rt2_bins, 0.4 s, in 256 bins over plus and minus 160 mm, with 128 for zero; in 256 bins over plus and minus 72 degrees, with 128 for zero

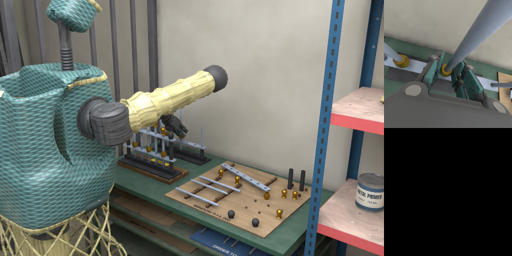R 815 184 135, 71 5 -70, 7 -100 0, 27. Base. Camera -709 -1331 915, 69 65 -33, 69 -73 0

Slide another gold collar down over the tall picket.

0 128 128 117 128 128 128 255 128 128 128
